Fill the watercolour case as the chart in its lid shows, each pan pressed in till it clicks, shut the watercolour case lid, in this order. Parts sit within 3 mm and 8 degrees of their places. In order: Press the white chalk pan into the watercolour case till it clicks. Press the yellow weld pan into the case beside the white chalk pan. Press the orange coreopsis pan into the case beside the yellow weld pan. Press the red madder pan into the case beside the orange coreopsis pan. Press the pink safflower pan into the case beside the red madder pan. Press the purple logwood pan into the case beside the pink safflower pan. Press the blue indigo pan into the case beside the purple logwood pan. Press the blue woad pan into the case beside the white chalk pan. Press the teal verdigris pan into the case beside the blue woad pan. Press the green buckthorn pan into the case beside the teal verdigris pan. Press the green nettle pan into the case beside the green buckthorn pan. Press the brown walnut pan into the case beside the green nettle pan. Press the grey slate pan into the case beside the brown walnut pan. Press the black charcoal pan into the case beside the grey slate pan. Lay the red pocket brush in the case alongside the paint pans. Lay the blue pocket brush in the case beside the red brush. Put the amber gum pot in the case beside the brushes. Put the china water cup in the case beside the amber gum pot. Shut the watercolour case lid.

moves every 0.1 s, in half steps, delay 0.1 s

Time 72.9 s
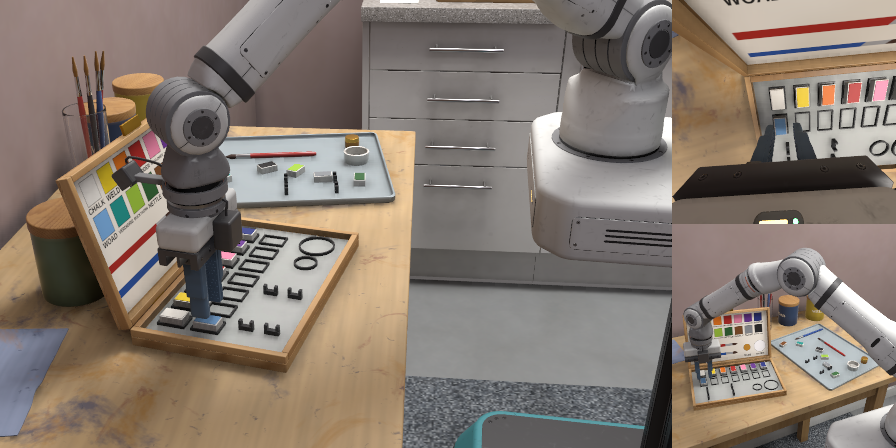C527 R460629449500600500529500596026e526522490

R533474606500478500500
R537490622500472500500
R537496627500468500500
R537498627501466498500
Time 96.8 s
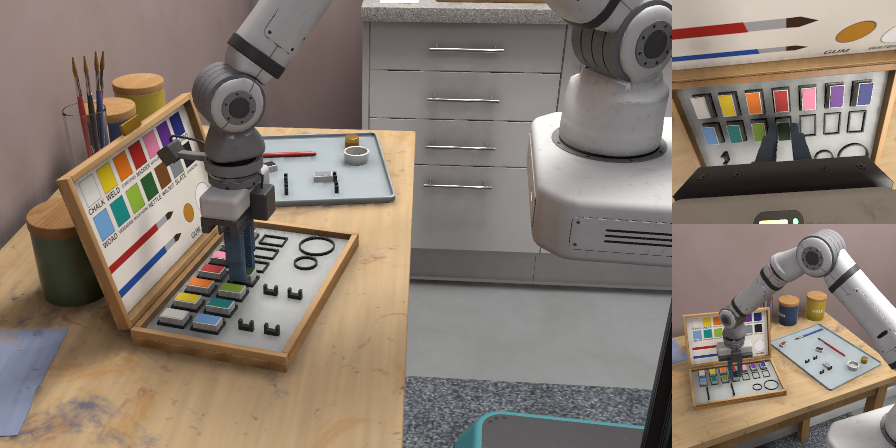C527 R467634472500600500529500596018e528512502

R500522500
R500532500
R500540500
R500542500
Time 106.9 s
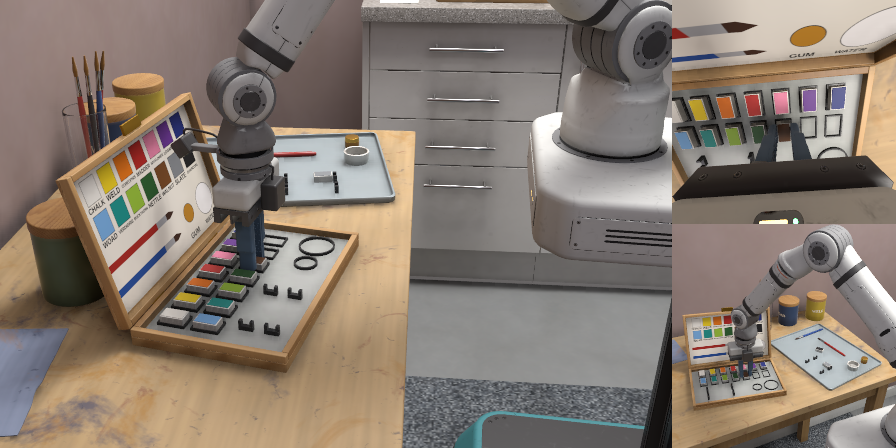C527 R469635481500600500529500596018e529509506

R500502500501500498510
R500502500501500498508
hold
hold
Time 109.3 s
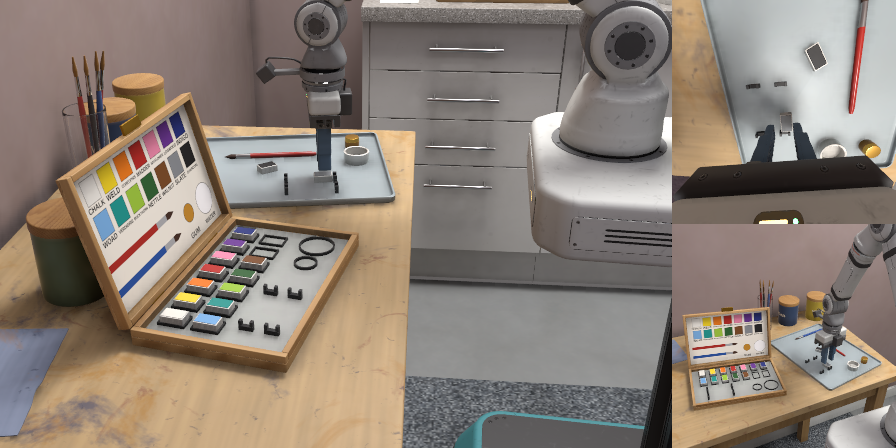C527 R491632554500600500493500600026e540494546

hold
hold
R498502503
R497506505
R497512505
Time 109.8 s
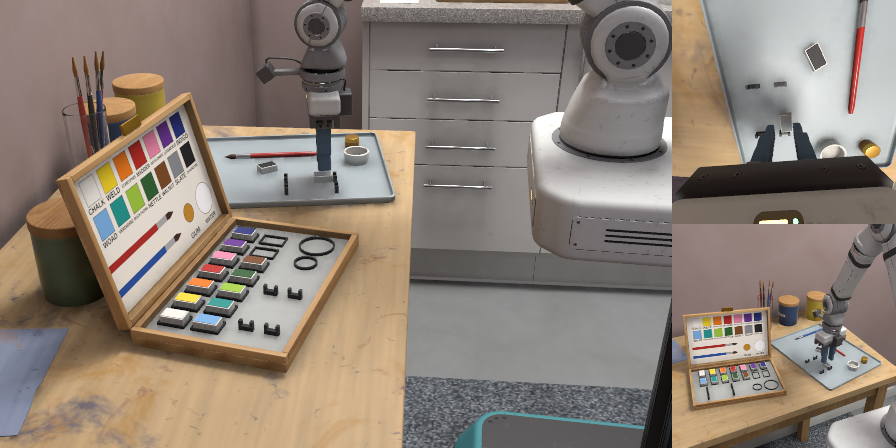C527 R491632554500600500493500600026e540494546

R498518503
R499520502
R502520501
hold
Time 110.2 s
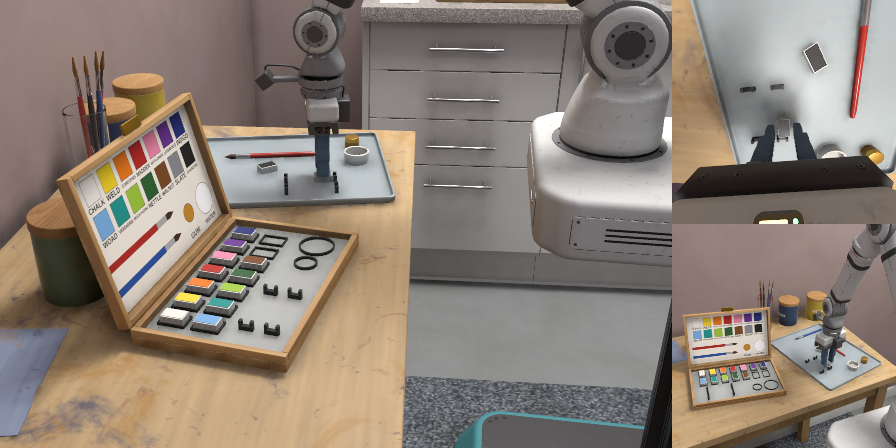C527 R491635555500600500493500600026e537496547

R500504500
hold
hold
R500500500500500500474
hold
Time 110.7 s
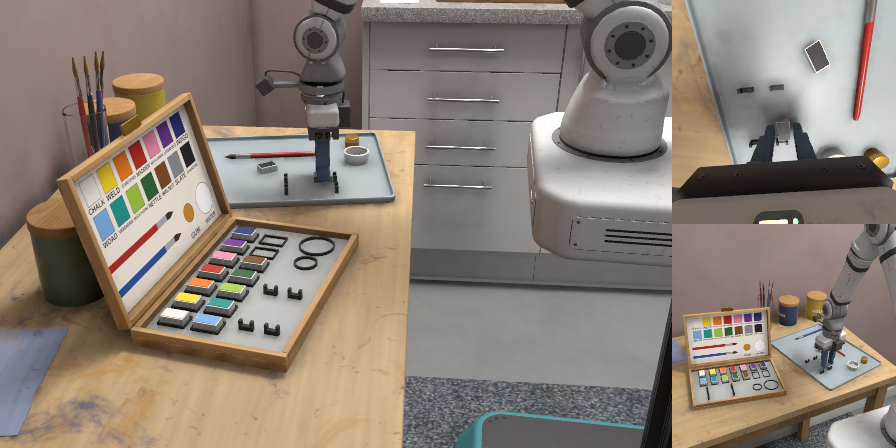C527 R491637555500600500493500600026e536497547

hold
hold
hold
hold
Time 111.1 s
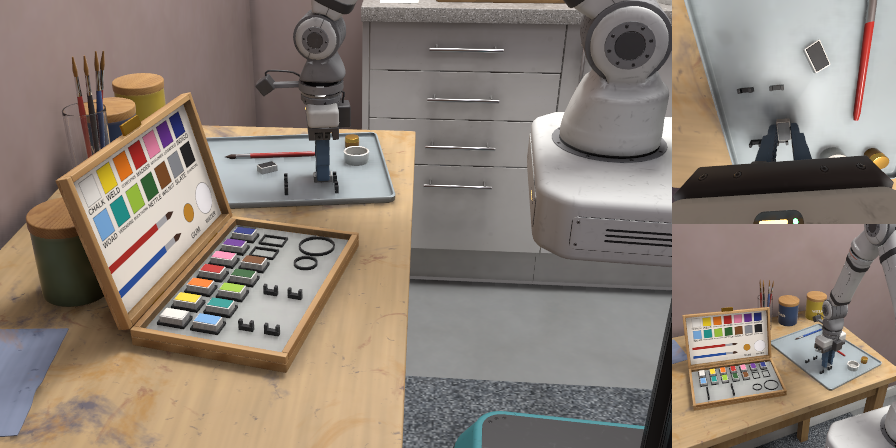C527 R491637555500600500493500600018e536497547

R501490498
R501472498
R495454485500502500500
R488444459501506498500
R481450429501510498500
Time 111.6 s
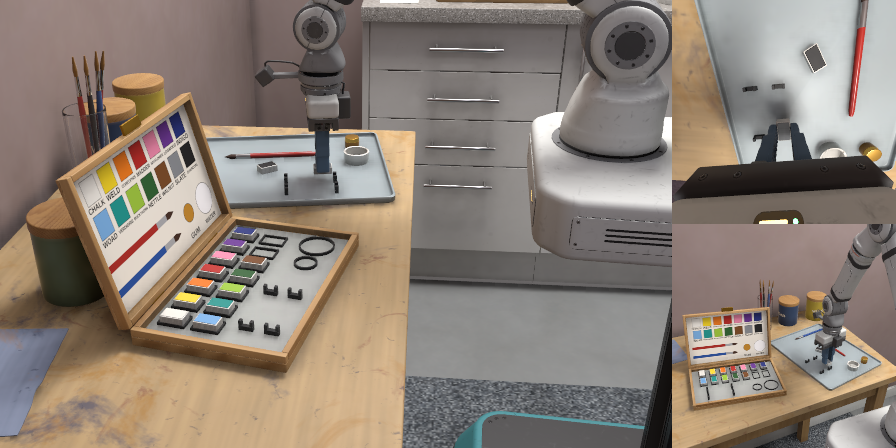C527 R491632554500600500494500600018e540494546

R473470408500516500500
R470488397499520502500
R468498393497520501500
R469500391498518499500
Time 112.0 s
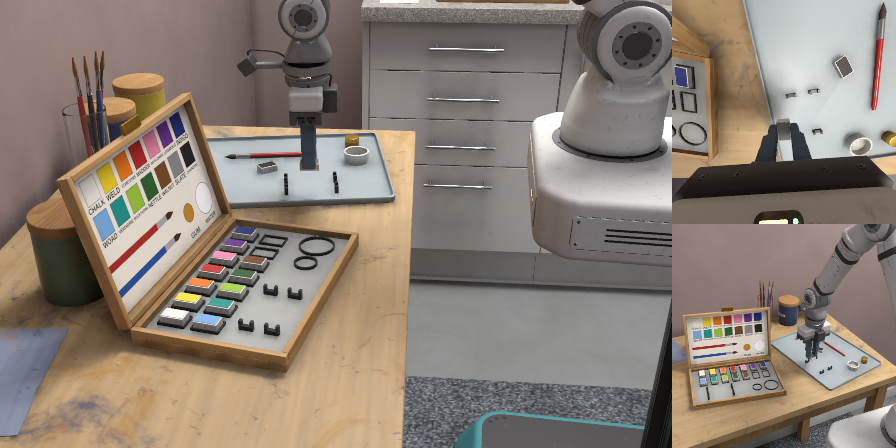C527 R485624536500600501505499600018e542492535

R471500392500520500500
R470500394499520502500
R470502394499520502500
R468506396498518499500
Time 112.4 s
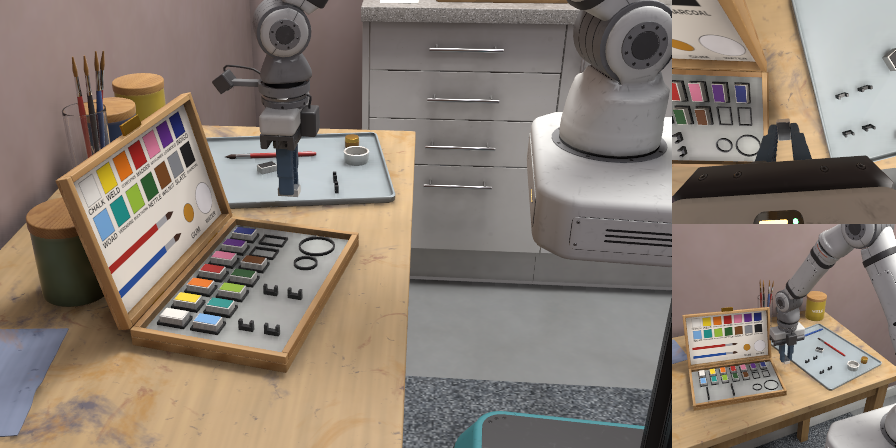C527 R479624512500600501519499598018e539495524

R472512400498514499500
R478520422499508502500
R488528455
R496526481
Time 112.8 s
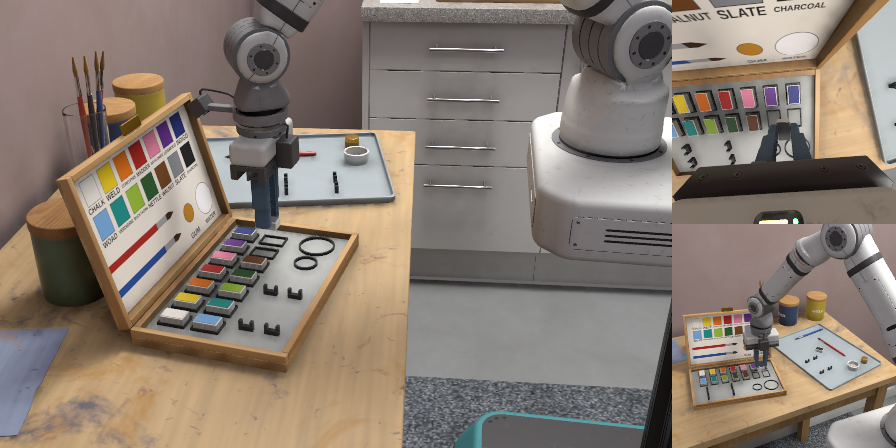C527 R473627492500600501529499596018e534501513

hold
R500502500
hold
hold
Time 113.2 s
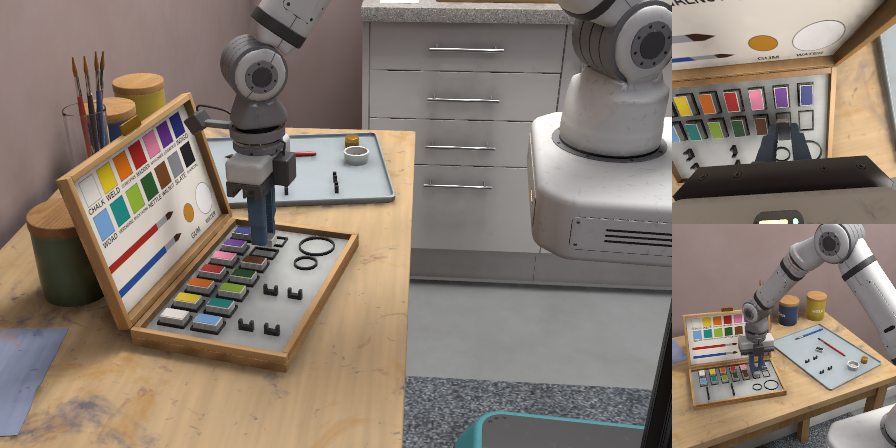C527 R473630489500600500529500596018e532504511

R499510502
R497520501
R497522501
R499518502
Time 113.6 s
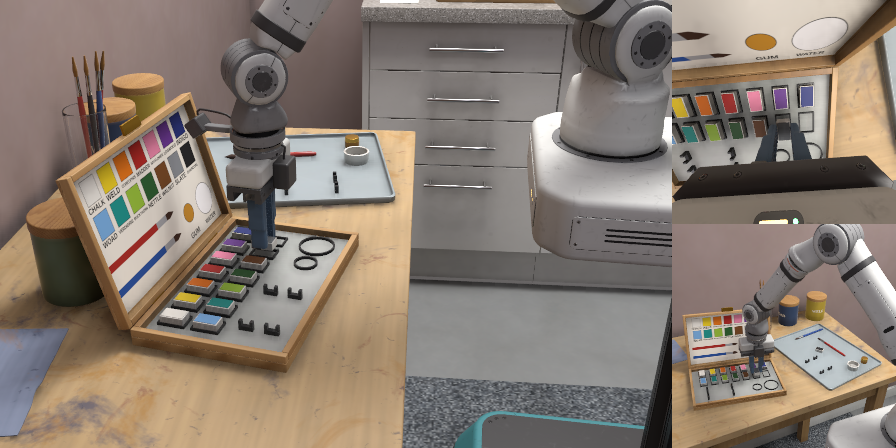C527 R472632490500600500529500596018e531505511

R502518501
R500522500
R500532500
R500540500
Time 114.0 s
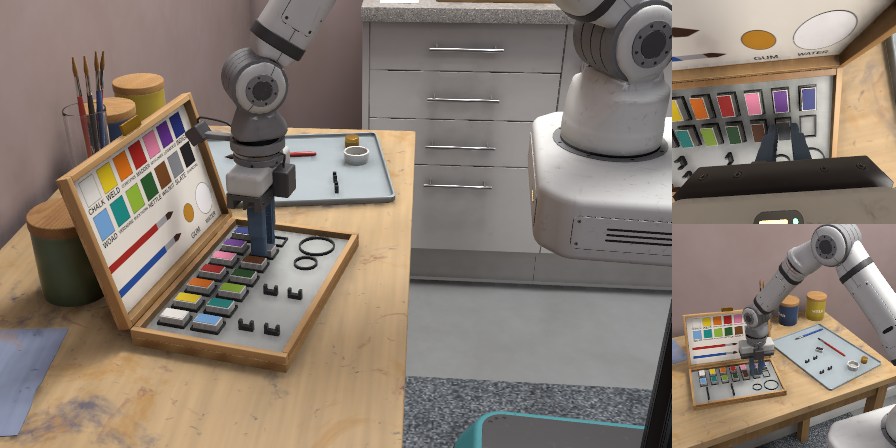C527 R472635490499600500529500596018e530506511

R500542500
R500536500
R500520500
R500504500
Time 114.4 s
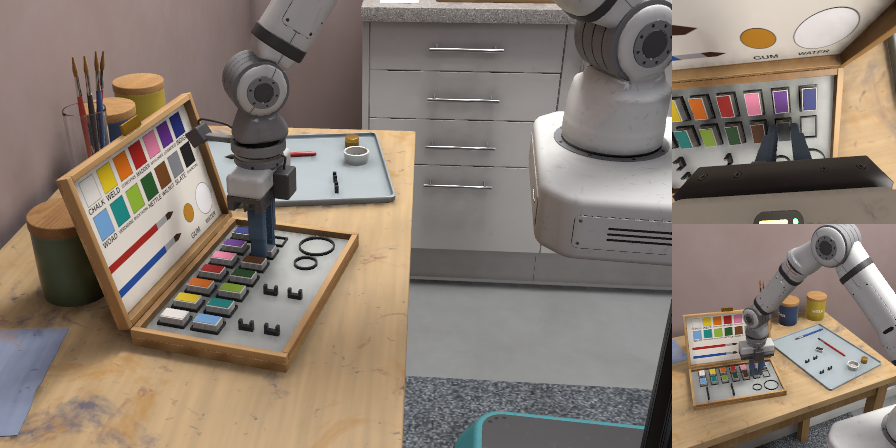C527 R472635490499600500529500596018e529507510

R500500500
hold
hold
R500500500499500497510
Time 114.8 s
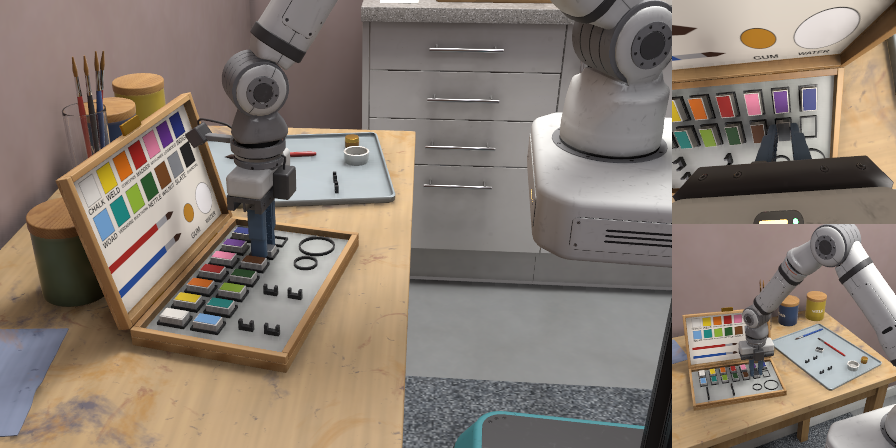C527 R472635490499600500529500596018e530506511

R500500500501500498508
hold
hold
R502490501
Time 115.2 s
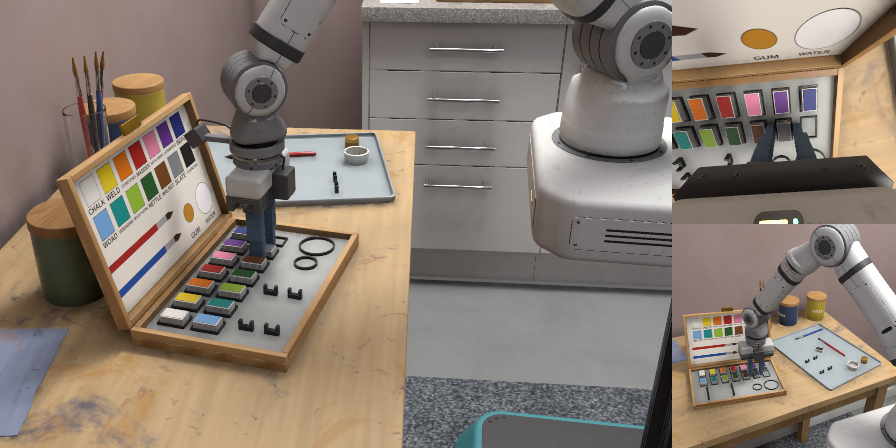C527 R472635490500600500529500596026e530506510

R501474503
R500460519498498499500
R496450547498490499500
R494458581500478500500
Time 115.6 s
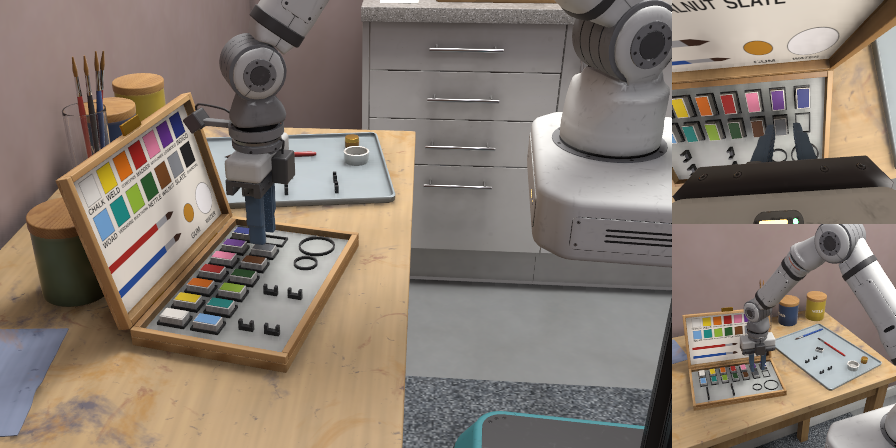C527 R472629492500600500528500596026e532504512

R493474609500466500500
R494490626500456500500
R491498631500454500500
R494500631501452498500
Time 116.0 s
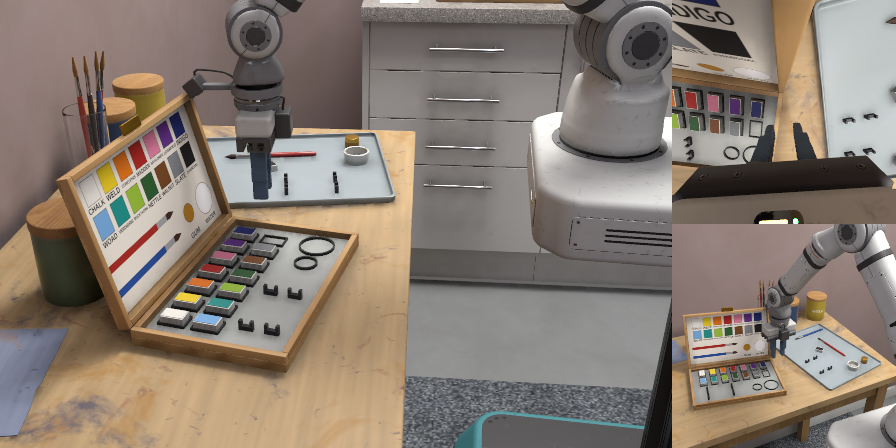C527 R470624516500600499501501600026e534499524

R492500630503452499500
R492500630502452501500
R491502631500454500500
R494508623500460500500
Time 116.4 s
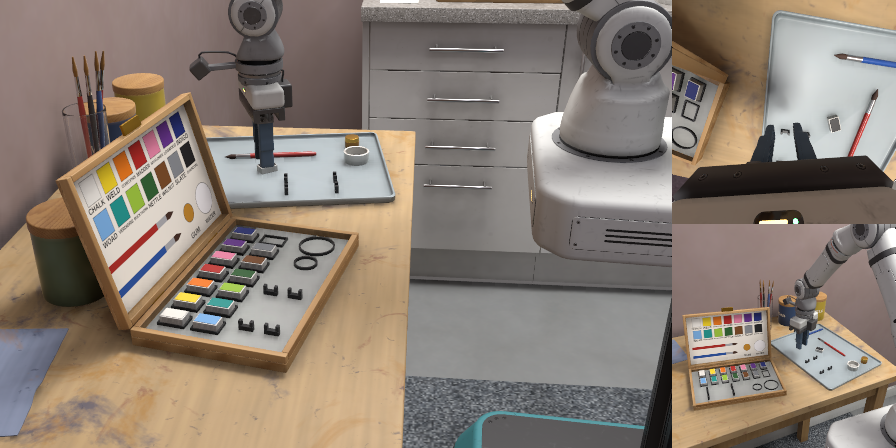C527 R469624544500600500467500594026e534499538

R494518607502470501500
R496526578503482499500
R496534540
R498530515500498500500
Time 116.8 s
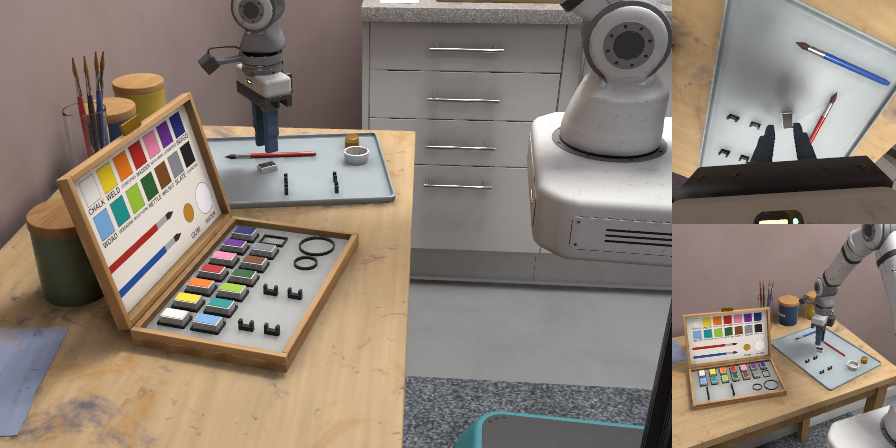C527 R468628564500600500450500587026e531502550

hold
hold
hold
R499500497
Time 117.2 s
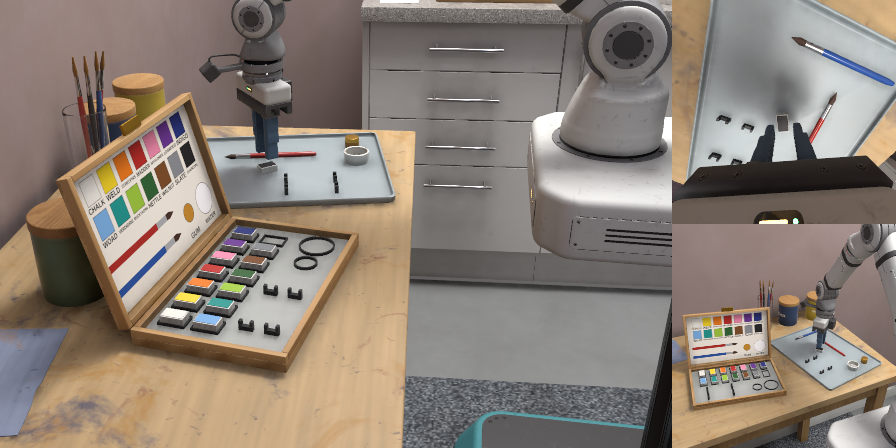C527 R467631565500600500450500586026e529505552

hold
hold
R501500498
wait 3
R498512499
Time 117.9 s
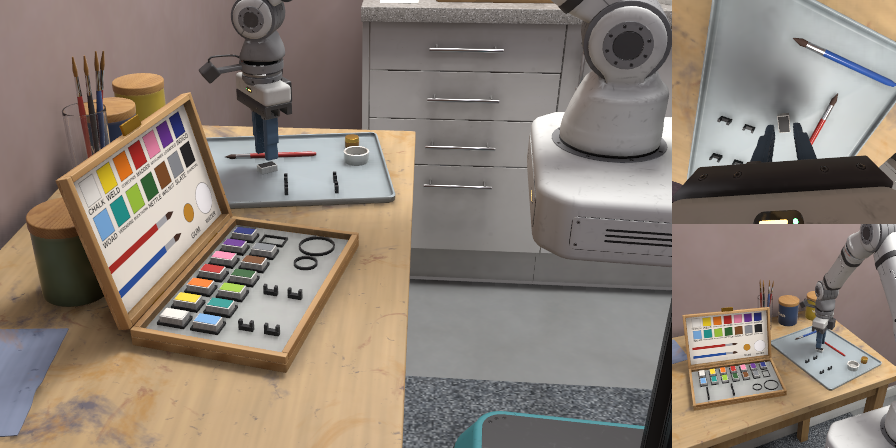C527 R467631565500600500450500586026e529505551

R499524497
R499528497
R500522500
R500512500
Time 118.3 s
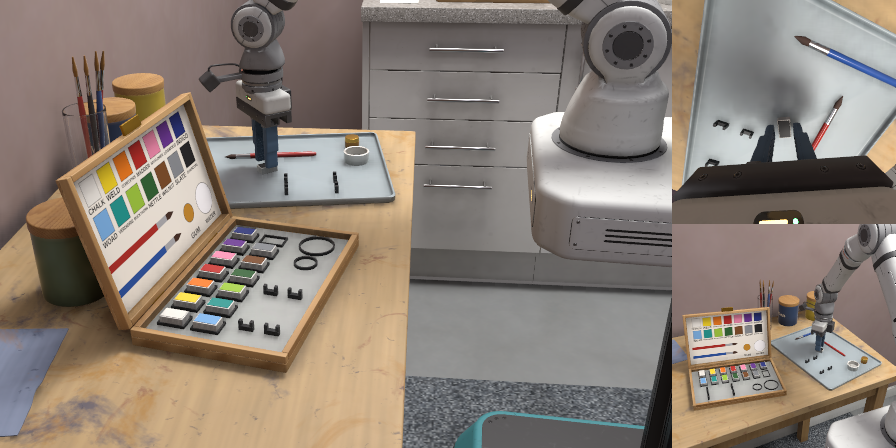C527 R467635564500600500450500586026e527507552

R500504500
hold
hold
hold
R500500500500500500474
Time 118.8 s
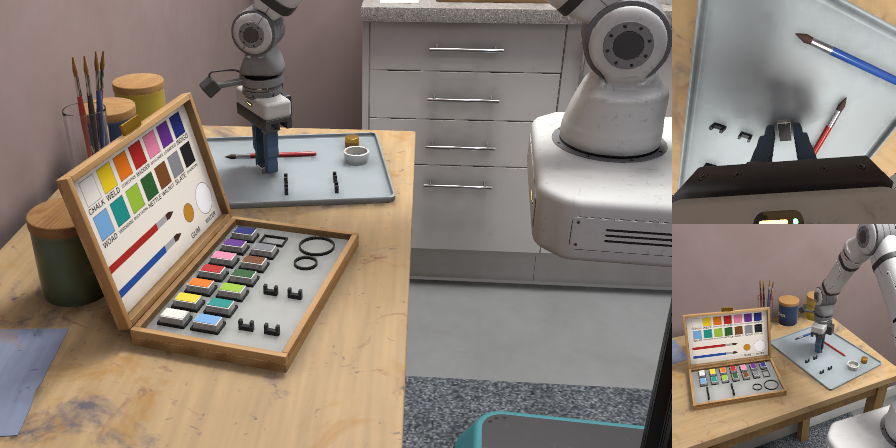C527 R467637564500600500450500586026e526508552

hold
hold
hold
R500496500
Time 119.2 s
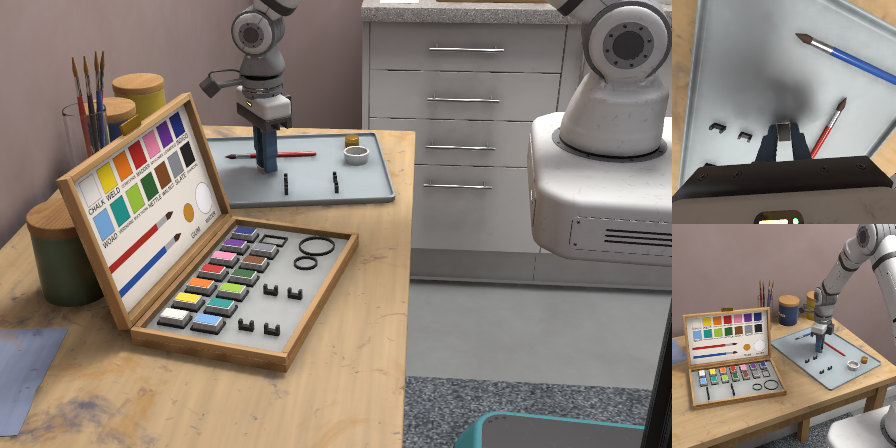C527 R467637564500600500450500586018e526508552

R500484500
R501468498
R503452480502504501500
R506444457500512500500
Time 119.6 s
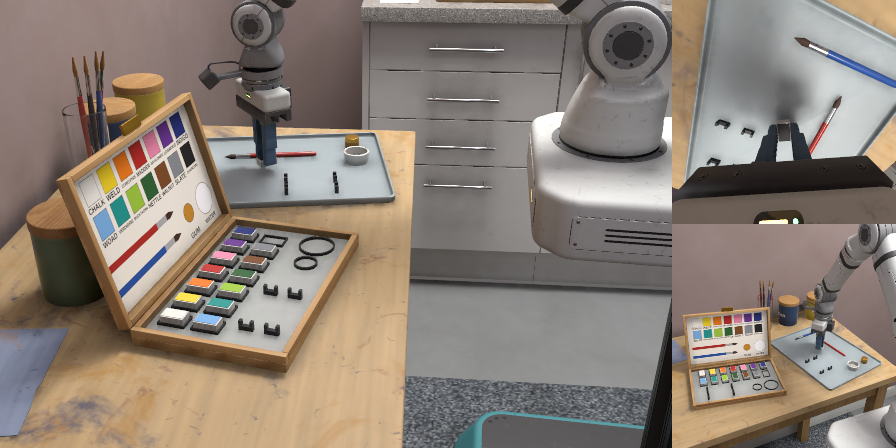C527 R467633564500600500450500587018e528506551

R508454423500528500500
R511472396500542500500
R513488381500546500500
R514496379500548500500
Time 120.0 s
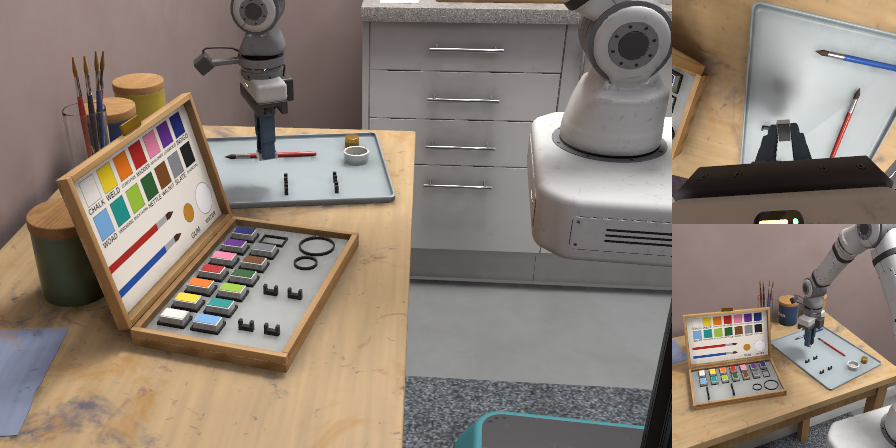C527 R469624546500600501471499596018e533499542

R516500380498550499500
R514500379498550499500
R514502379500548500500
R514504384500546500500
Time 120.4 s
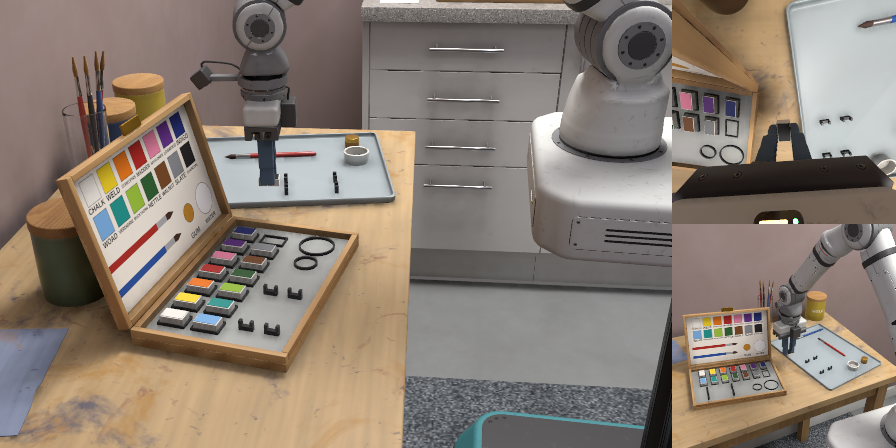C527 R472624520500600501507499600018e535498529

R512510397497536501500
R510518416497522501500
R507526448500510500500
R501528475
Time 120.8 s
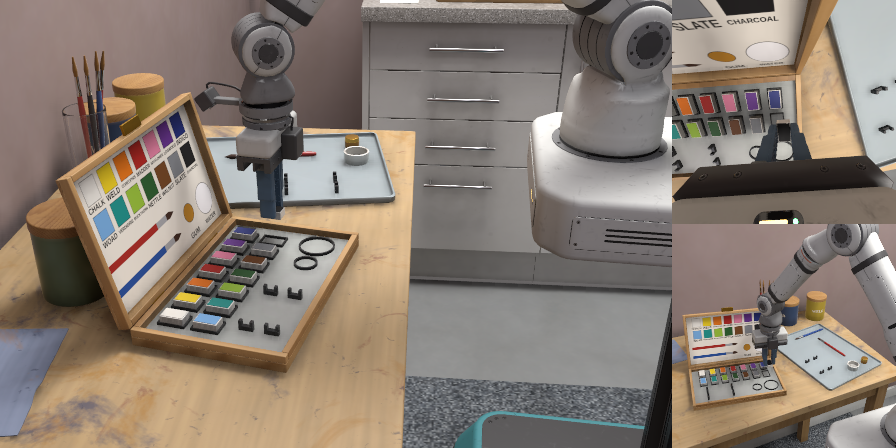C527 R475626501500600500528500596018e535499518

R499520494
hold
hold
hold
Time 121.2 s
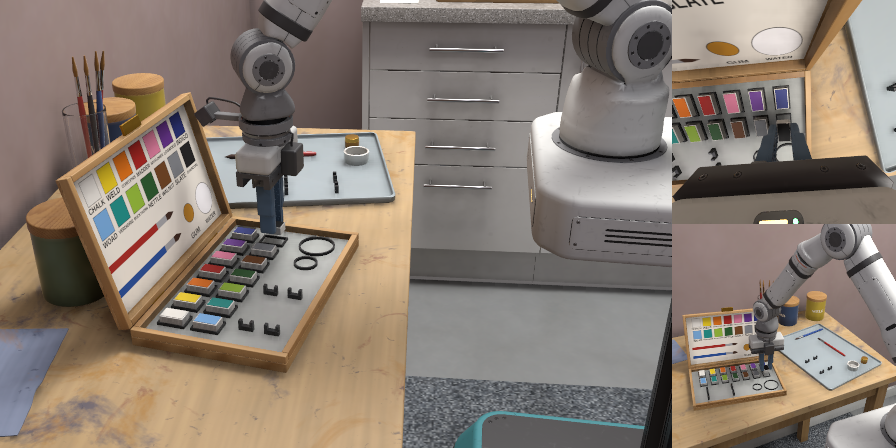C527 R475631498500600500529500596018e533502516

hold
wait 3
R501510503
R501522503
R499524502
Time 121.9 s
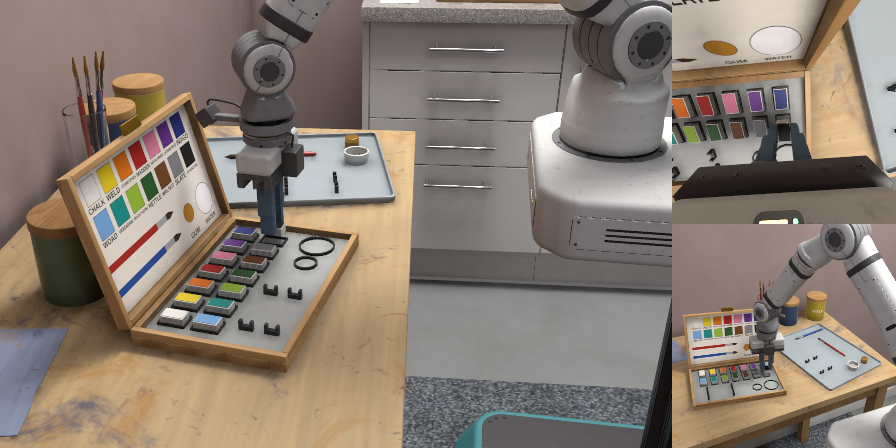C527 R475632498500600500529499596018e533502516

R500518500
R500516500
R502522501
R502532501
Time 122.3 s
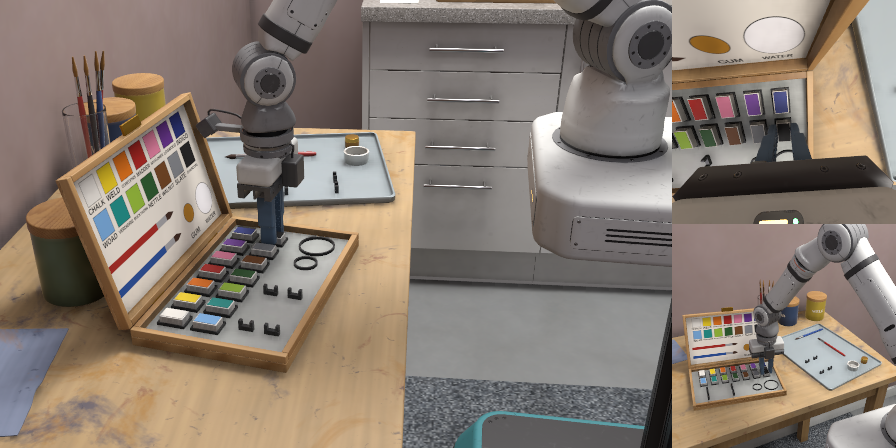C527 R475635498500600500529500596018e531504515

R502538501
R502540501
R502538501
R502522501
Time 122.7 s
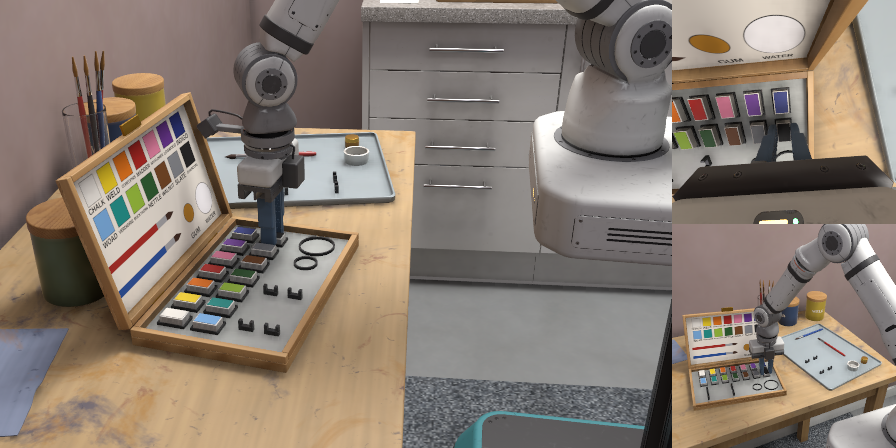C527 R475635498499600500529500596018e530505515

R502506501
R502502501
hold
hold
R502502501499500497510
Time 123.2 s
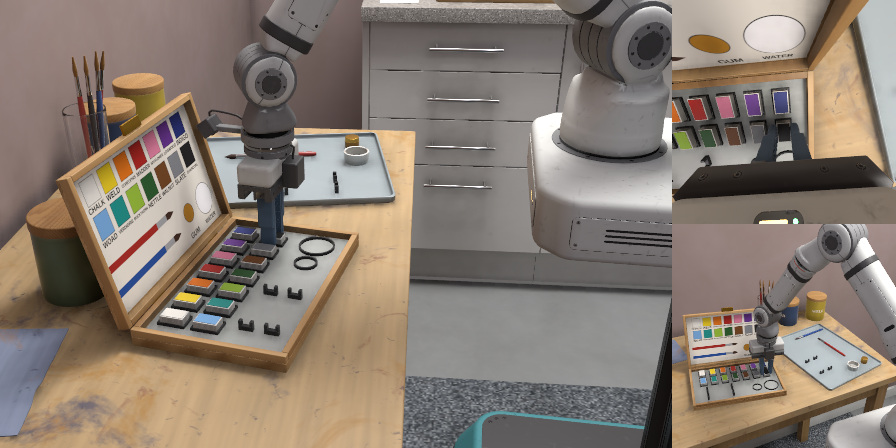C527 R475635498499600500529500596018e531504515

R502502501499500497508
hold
hold
R500500500500500500500
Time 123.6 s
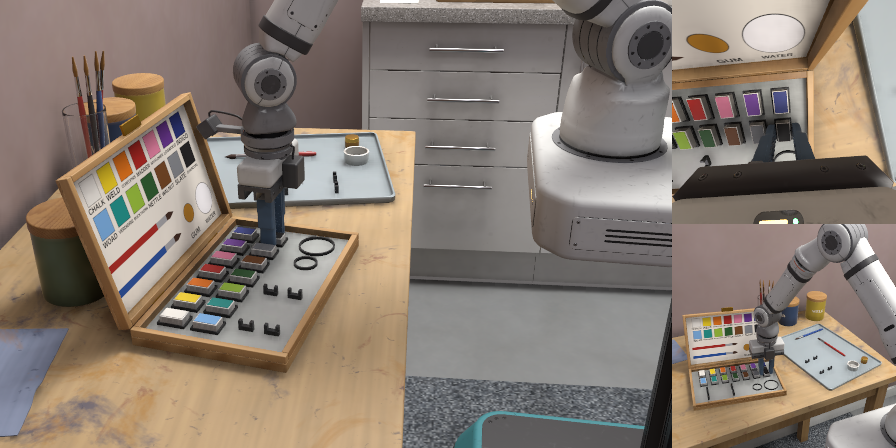C527 R475635498500600500529500596026e531504515

hold
R500490500
R500474500
R498456518
R497448550500496500500
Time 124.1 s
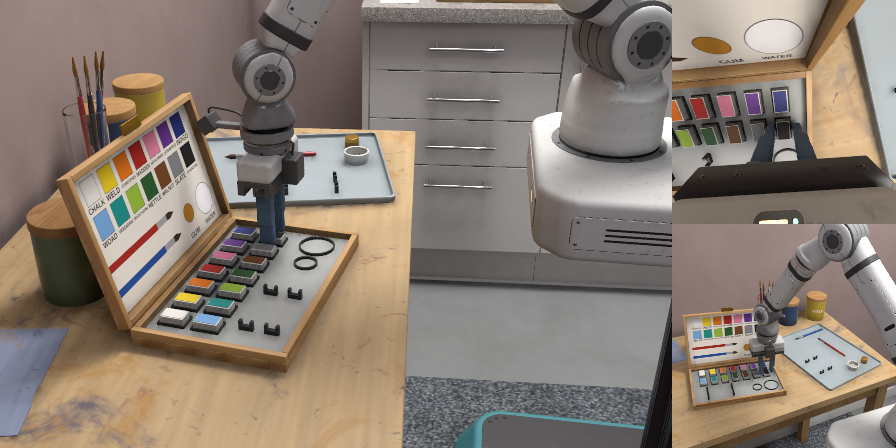C527 R475633498500600500529500596026e532503516

R496456582500492500500
R496476601500488500500
R495492610500484500500
R494498612501482498500
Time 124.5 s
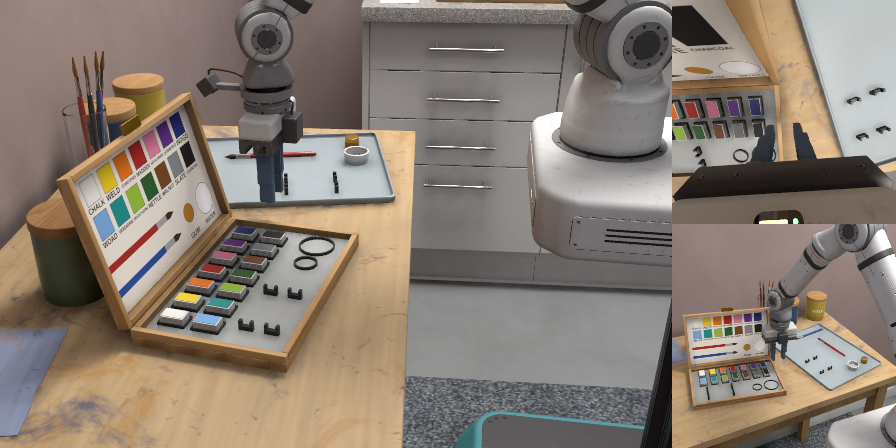C527 R474624514500600500524500597026e536497525

R494500612501484498500
R494500612500484500500
R493500613502484501500
R495500614502484501500
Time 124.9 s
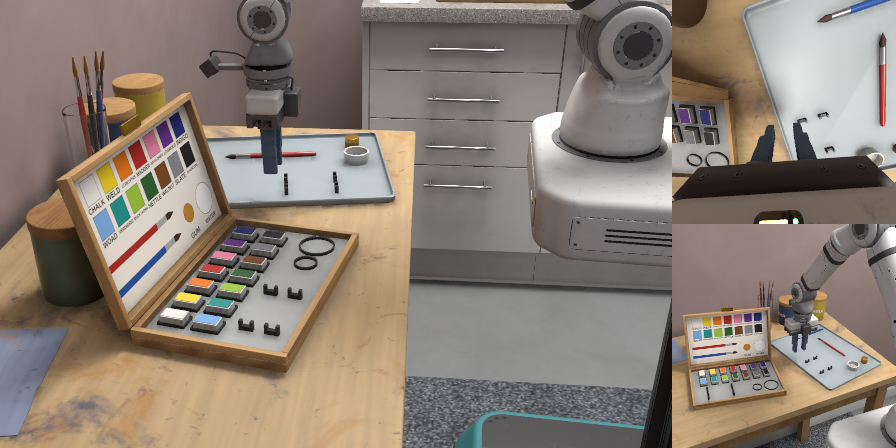C527 R472624538500600499512501599026e535497537

R494500612500484500500
R494500612500484500500
R495506610503486499500
R495516603503488499500
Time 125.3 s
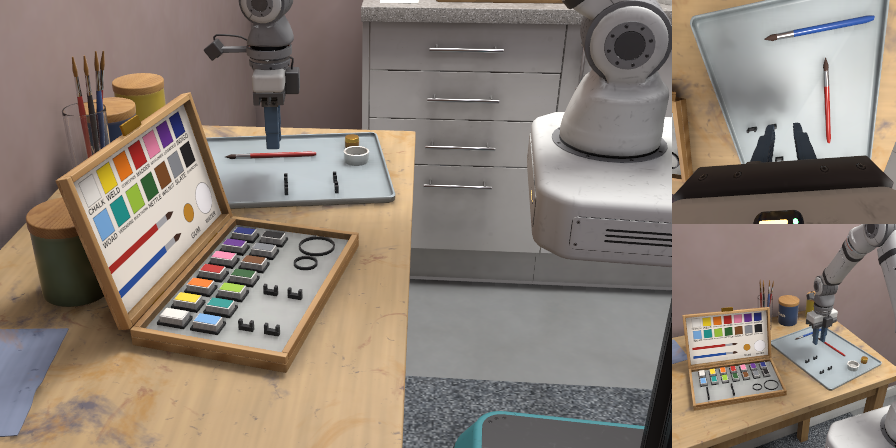C527 R471624562500600499500501600026e535499549

R495528580500492500500
R498536546
R499530516
R499514502
